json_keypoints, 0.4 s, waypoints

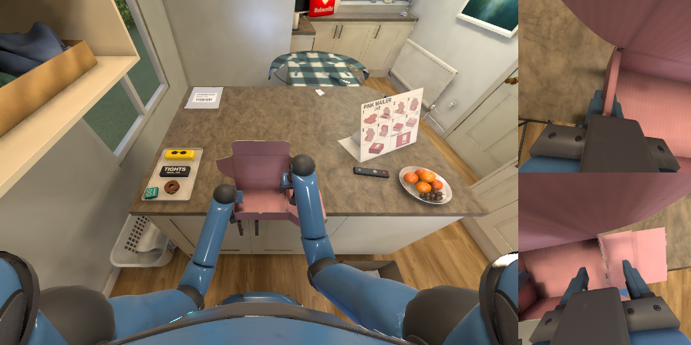R 531 -129 1011, 25 1 -97, 0 -100 -1, 64. L 533 115 938, 47 0 -88, 0 -100 0, 13. Base. Head 0 52. Camera 103 2 1663, 62 0 -78, 0 -100 0
{"right": {"points": [501.4, -130.2, 1127.3, 531.4, -87.0, 1011.5, 531.5, -171.2, 1010.7]}, "left": {"points": [477.2, 114.3, 1043.8, 533.4, 98.1, 937.7, 533.3, 131.5, 937.8]}, "base": [0.0, 0.0, 0.000], "head": [0.001, 0.900]}

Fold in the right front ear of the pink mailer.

{"right": {"points": [443.6, -139.9, 1128.0, 470.5, -97.4, 1011.2, 490.4, -179.6, 1016.5]}, "left": {"points": [478.3, 112.5, 1031.6, 534.6, 103.3, 925.5, 534.3, 123.4, 925.5]}, "base": [0.0, 0.1, 0.001]}
